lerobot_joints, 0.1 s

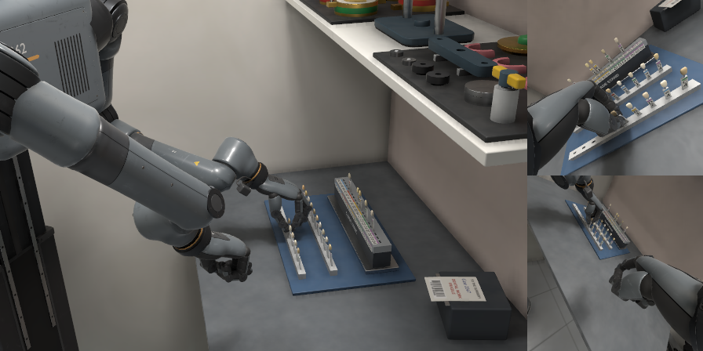R joints 92 47 -120 103 -118 9 -145, 442 -18 157, 1 0 -100, 46 89 0, 0, tips 36 77 95, 30 110 121, 6 41 65, -13 37 59. L joints -27 13 -7 107 -22 -49 53, 401 377 54, 7 4 -100, -81 -58 -8, 8, tips 24 -41 123, 24 -55 124, 6 -76 125, -15 -76 121. Torso joints 877. Base. Camera 890 -783 804, -38 81 -44, 91 41 -4
{"right_j1.pos": 92.5, "right_j2.pos": 47.1, "right_j3.pos": -120.0, "right_j4.pos": 103.2, "right_j5.pos": -118.1, "right_j6.pos": 9.5, "right_j7.pos": -144.9, "right_grip.pos": 0, "right_thumb_x.pos": 35.6, "right_thumb_y.pos": 77.0, "right_thumb_z.pos": 94.7, "right_index_x.pos": 29.5, "right_index_y.pos": 110.1, "right_index_z.pos": 120.9, "right_middle_x.pos": 5.6, "right_middle_y.pos": 40.5, "right_middle_z.pos": 64.6, "right_ring_x.pos": -13.0, "right_ring_y.pos": 37.4, "right_ring_z.pos": 59.4, "left_j1.pos": -27.1, "left_j2.pos": 12.8, "left_j3.pos": -6.8, "left_j4.pos": 107.5, "left_j5.pos": -21.7, "left_j6.pos": -49.5, "left_j7.pos": 52.6, "left_grip.pos": 8, "left_thumb_x.pos": 23.6, "left_thumb_y.pos": -41.0, "left_thumb_z.pos": 122.9, "left_index_x.pos": 24.2, "left_index_y.pos": -54.5, "left_index_z.pos": 123.5, "left_middle_x.pos": 5.6, "left_middle_y.pos": -75.8, "left_middle_z.pos": 124.8, "left_ring_x.pos": -15.2, "left_ring_y.pos": -76.1, "left_ring_z.pos": 121.1, "t1.pos": 876.7, "forward.pos": 0.0, "left.pos": 0.0, "turn_left.pos": 0.0}

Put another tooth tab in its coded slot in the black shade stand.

{"right_j1.pos": 92.4, "right_j2.pos": 47.2, "right_j3.pos": -119.9, "right_j4.pos": 103.3, "right_j5.pos": -118.1, "right_j6.pos": 9.5, "right_j7.pos": -144.9, "right_grip.pos": 0, "right_thumb_x.pos": 35.5, "right_thumb_y.pos": 77.0, "right_thumb_z.pos": 94.7, "right_index_x.pos": 29.4, "right_index_y.pos": 110.1, "right_index_z.pos": 120.9, "right_middle_x.pos": 5.6, "right_middle_y.pos": 40.3, "right_middle_z.pos": 65.0, "right_ring_x.pos": -12.8, "right_ring_y.pos": 37.3, "right_ring_z.pos": 59.4, "left_j1.pos": -27.8, "left_j2.pos": 13.5, "left_j3.pos": -6.6, "left_j4.pos": 112.0, "left_j5.pos": -20.0, "left_j6.pos": -53.0, "left_j7.pos": 50.9, "left_grip.pos": 0, "left_thumb_x.pos": 25.6, "left_thumb_y.pos": -57.1, "left_thumb_z.pos": 116.1, "left_index_x.pos": 23.2, "left_index_y.pos": -41.9, "left_index_z.pos": 117.9, "left_middle_x.pos": 5.6, "left_middle_y.pos": -75.4, "left_middle_z.pos": 124.8, "left_ring_x.pos": -15.7, "left_ring_y.pos": -76.1, "left_ring_z.pos": 121.1, "t1.pos": 876.7, "forward.pos": 0.0, "left.pos": 0.0, "turn_left.pos": 0.0}
